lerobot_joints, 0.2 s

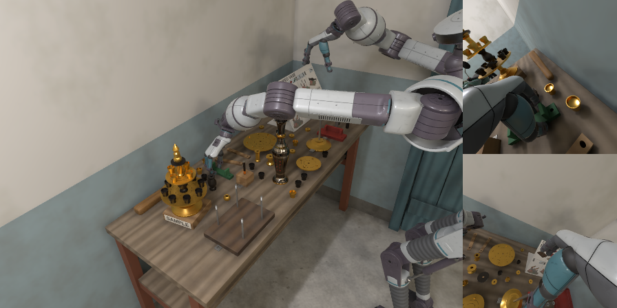R joints 116 15 -62 109 59 -115 78, 645 107 464, 0 0 -100, 100 0 0, 119, tips 21 -14 152, 30 130 154, 6 130 155. L joints -58 140 41 61 86 -75 128, 814 596 22, -1 0 -100, 25 -97 0, 27, tips 22 -35 153, 30 -82 154, 6 -82 154. Torso joints 457. Base. Camera -350 1235 983, 70 -44 -56, -57 -82 -7
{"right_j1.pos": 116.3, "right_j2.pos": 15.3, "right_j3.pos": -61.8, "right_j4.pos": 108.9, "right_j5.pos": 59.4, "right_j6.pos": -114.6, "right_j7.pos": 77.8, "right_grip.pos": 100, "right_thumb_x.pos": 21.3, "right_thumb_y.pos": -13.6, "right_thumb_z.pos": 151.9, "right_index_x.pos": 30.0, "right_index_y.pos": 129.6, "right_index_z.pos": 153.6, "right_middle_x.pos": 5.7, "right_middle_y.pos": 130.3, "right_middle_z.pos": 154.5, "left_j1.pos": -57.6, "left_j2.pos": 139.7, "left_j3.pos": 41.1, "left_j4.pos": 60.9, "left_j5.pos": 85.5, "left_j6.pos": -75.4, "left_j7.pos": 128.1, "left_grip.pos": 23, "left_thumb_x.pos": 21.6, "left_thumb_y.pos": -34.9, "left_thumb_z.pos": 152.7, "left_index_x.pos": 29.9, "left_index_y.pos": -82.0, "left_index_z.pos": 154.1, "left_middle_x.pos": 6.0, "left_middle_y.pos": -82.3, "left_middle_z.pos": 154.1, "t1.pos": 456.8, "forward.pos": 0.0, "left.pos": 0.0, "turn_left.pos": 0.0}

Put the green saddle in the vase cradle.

{"right_j1.pos": 116.3, "right_j2.pos": 15.3, "right_j3.pos": -61.8, "right_j4.pos": 108.9, "right_j5.pos": 59.5, "right_j6.pos": -114.6, "right_j7.pos": 77.8, "right_grip.pos": 100, "right_thumb_x.pos": 21.2, "right_thumb_y.pos": -13.5, "right_thumb_z.pos": 151.9, "right_index_x.pos": 30.0, "right_index_y.pos": 129.5, "right_index_z.pos": 153.6, "right_middle_x.pos": 5.7, "right_middle_y.pos": 130.2, "right_middle_z.pos": 154.5, "left_j1.pos": -57.6, "left_j2.pos": 139.7, "left_j3.pos": 41.0, "left_j4.pos": 60.9, "left_j5.pos": 85.5, "left_j6.pos": -75.4, "left_j7.pos": 128.1, "left_grip.pos": 10, "left_thumb_x.pos": 23.5, "left_thumb_y.pos": -54.2, "left_thumb_z.pos": 146.9, "left_index_x.pos": 29.7, "left_index_y.pos": -69.0, "left_index_z.pos": 151.0, "left_middle_x.pos": 6.0, "left_middle_y.pos": -75.4, "left_middle_z.pos": 152.1, "t1.pos": 456.8, "forward.pos": 0.0, "left.pos": 0.0, "turn_left.pos": 0.0}
